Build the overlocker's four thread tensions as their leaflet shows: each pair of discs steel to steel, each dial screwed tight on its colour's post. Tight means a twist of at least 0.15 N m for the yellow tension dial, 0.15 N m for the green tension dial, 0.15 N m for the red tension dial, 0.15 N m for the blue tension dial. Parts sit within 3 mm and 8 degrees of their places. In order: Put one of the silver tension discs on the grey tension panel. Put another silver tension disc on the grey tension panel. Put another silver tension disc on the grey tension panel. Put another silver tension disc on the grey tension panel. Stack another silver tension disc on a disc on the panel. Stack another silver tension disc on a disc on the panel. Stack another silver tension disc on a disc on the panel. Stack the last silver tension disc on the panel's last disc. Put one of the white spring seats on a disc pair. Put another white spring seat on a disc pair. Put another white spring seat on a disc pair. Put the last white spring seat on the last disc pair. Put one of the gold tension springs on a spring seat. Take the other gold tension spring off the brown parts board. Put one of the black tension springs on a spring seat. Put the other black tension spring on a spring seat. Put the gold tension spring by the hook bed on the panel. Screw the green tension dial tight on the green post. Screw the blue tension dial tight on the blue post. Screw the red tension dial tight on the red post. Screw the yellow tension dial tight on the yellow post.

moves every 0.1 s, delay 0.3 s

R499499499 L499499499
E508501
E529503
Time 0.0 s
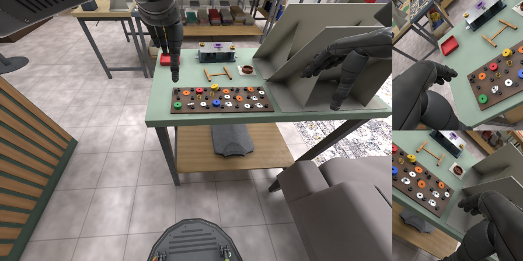C553 R574550322500600500493500600096t515488623i521606624m504606625r487607622l472604602e632543261 L489545338500600500507500400096t515512623i521394624m504394625r487393622l472396602e417516292 E496544

E559506
E592509
E620512
E640514
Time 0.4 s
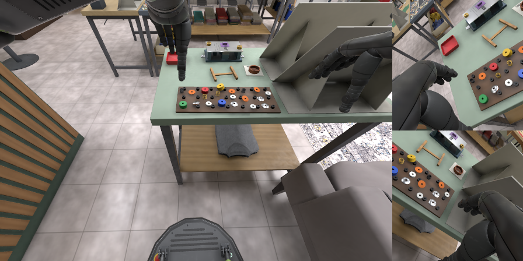C553 R584550314500600500503500600096t515488623i521606624m504606625r487607622l472604602e635543248 L501544339500600500497500400096t515512623i521394624m504394625r487393622l472396602e424516301 E502544

E651516
E650516
E640515
E620512
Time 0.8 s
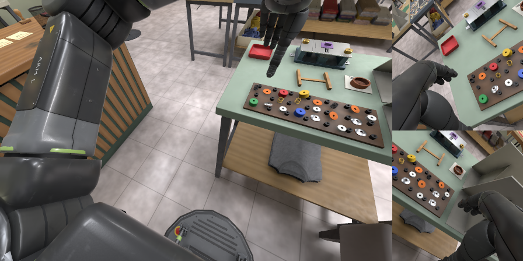C555 R616550258500600500556500583096t515488623i521606624m504606625r487607622l472604602e624542174 L559544323500600500444500417096t515512623i521394624m504394625r487393622l472396602e474516332 E534548

E592509
E556506
hold
hold
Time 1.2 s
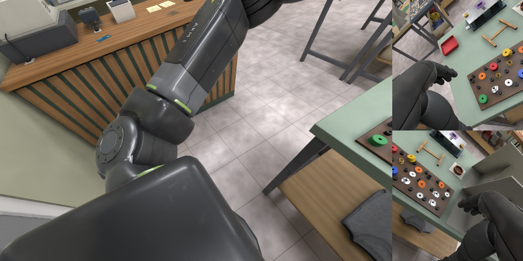C554 R613550194500600500591500541096t515488623i521606624m504606625r487607622l472604602e575543119 L599545280500600500409500459096t515512623i521394624m504394625r487393622l472396602e532516332 E566551

hold
hold
hold
hold
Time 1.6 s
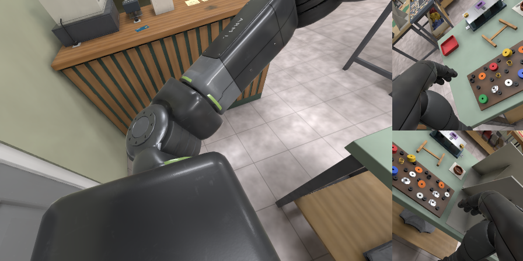C553 R609550184500600500595500532096t515488623i521606624m504606625r487607622l472604602e564543112 L603545270500600500405500468096t515512623i521394624m504394625r487393622l472396602e541516329 E572552

hold
B501502499
B502505496
B503510492
B505515488
B507519485
B508523482
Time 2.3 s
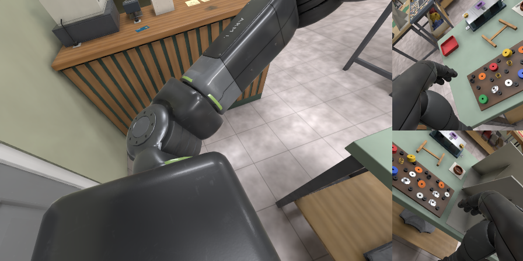C553 R609550184500600500595500532096t515488623i521606624m504606625r487607622l472604602e564543114 L603545270500600500405500468096t515512623i521394624m504394625r487393622l472396602e541516330 E572552

B509528478
B511532474
B513536471
B514539469
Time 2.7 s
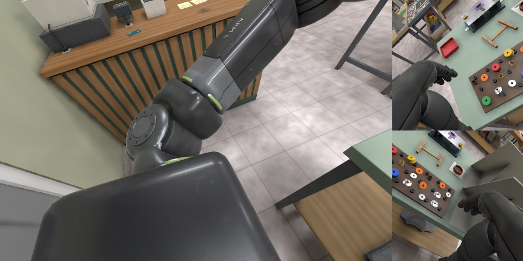C553 R609550184500600500595500532096t515488623i521606624m504606625r487607622l472604602e565543113 L603545270500600500405500468096t515512623i521394624m504394625r487393622l472396602e541516330 E572552

B516543466
B517546463
B519550460
B520554458
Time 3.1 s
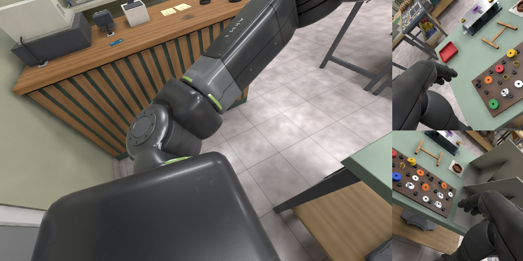C553 R609550184500600500595500532096t515488623i521606624m504606625r487607622l472604602e563543115 L603545270500600500405500468096t515512623i521394624m504394625r487393622l472396602e542516332 E572552

B521556456
B522558453
B523561451
B524563449
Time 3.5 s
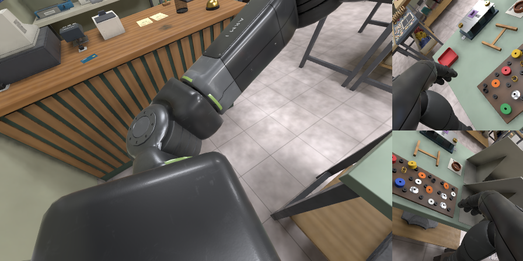C553 R609550184500600500595500532096t515488623i521606624m504606625r487607622l472604602e563543115 L603545270500600500405500468096t515512623i521394624m504394625r487393622l472396602e543516332 E572552

B525565448
B525566447
B525567447
B527568445
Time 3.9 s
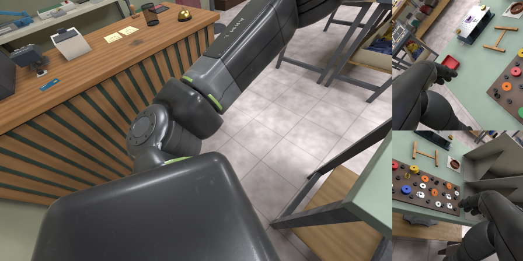C553 R609550184500600500595500532096t515488623i521606624m504606625r487607622l472604602e562543115 L603545270500600500405500468096t515512623i521394624m504394625r487393622l472396602e543516332 E572552

B527569444
B527569445
B527570444
B527569445
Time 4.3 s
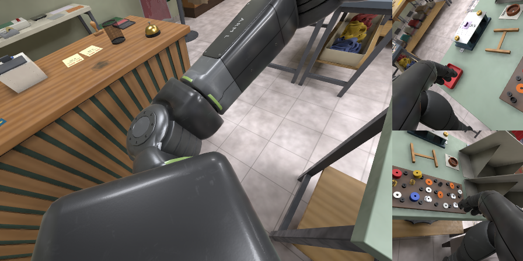C553 R609550184500600500595500532096t515488623i521606624m504606625r487607622l472604602e565543113 L603544270500600500405500468096t515512623i521394624m504394625r487393622l472396602e542516329 E572552

B526569445
B526568446
B526567446
B525565448
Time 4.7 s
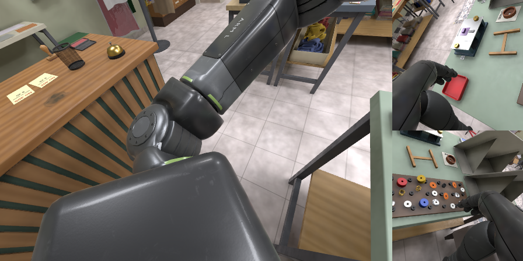C553 R609550184500600500595500532096t515488623i521606624m504606625r487607622l472604602e565543113 L603545270500600500405500468096t515512623i521394624m504394625r487393622l472396602e541516329 E572552

B524564449
B524562450
B523561451
B522559453
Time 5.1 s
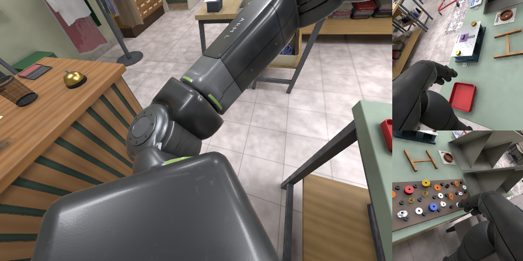C553 R609550184500600500595500532096t515488623i521606624m504606625r487607622l472604602e564543112 L603545270500600500405500468096t515512623i521394624m504394625r487393622l472396602e541516329 E572552

B521555456
B520552458
B518548461
B517546464
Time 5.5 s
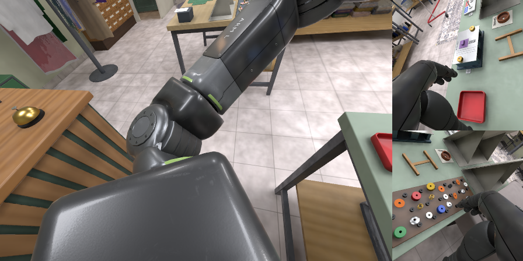C553 R609550184500600500595500532096t515488623i521606624m504606625r487607622l472604602e563543114 L603545270500600500405500468096t515512623i521394624m504394625r487393622l472396602e543516331 E572552

B515542467
B514539469
B512534472
B511531476
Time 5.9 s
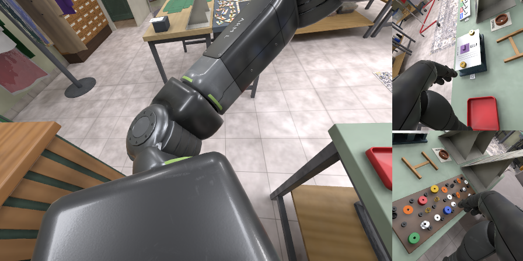C553 R609550184500600500595500532096t515488623i521606624m504606625r487607622l472604602e563543114 L603545270500600500405500468096t515512623i521394624m504394625r487393622l472396602e542516331 E572552

B509527479
B508522482
B506518486
B505513490
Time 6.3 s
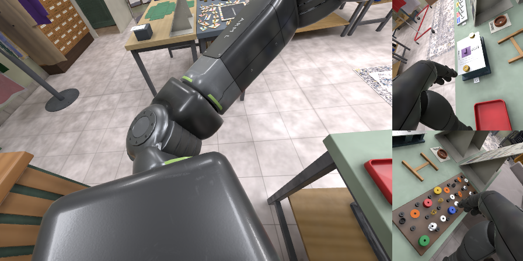C553 R609550184500600500595500532096t515488623i521606624m504606625r487607622l472604602e563543113 L603545270500600500405500468096t515512623i521394624m504394625r487393622l472396602e542516330 E572552

B503509493
B502505496
hold
hold
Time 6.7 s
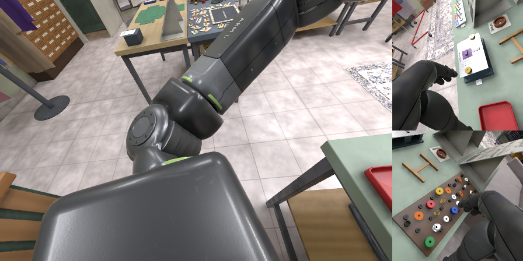C553 R609550184500600500595500532096t515488623i521606624m504606625r487607622l472604602e564543112 L603545270500600500405500468096t515512623i521394624m504394625r487393622l472396602e541516329 E572552

hold
B500502498
B500506495
B501511490
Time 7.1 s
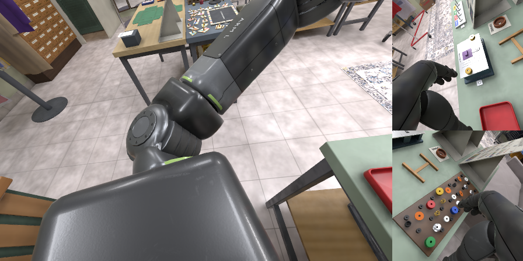C553 R609550184500600500595500532096t515488623i521606624m504606625r487607622l472604602e564543112 L603545270500600500405500468096t515512623i521394624m504394625r487393622l472396602e541516329 E572552

B502516485
B502522479
B502527474
B503532470
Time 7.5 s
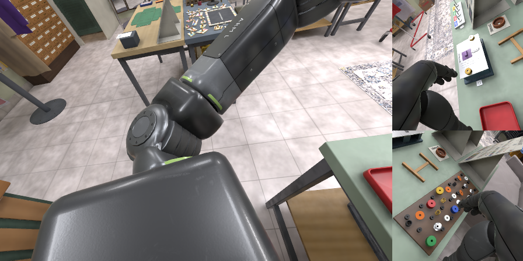C553 R609550184500600500595500532096t515488623i521606624m504606625r487607622l472604602e563543114 L603545270500600500405500468096t515512623i521394624m504394625r487393622l472396602e541516331 E572552

B504536465
B505541461
B505546457
B506550453
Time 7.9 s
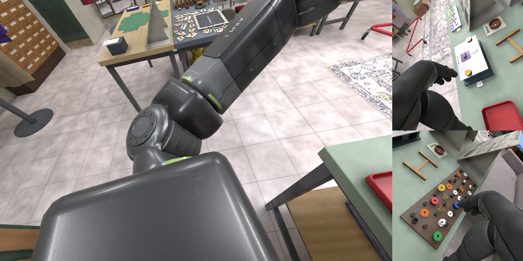C553 R609550184500600500595500532096t515488623i521606624m504606625r487607622l472604602e564543113 L603545270500600500405500468096t515512623i521394624m504394625r487393622l472396602e541516330 E572552

B507553448
B507556446
B507560443
B508563440
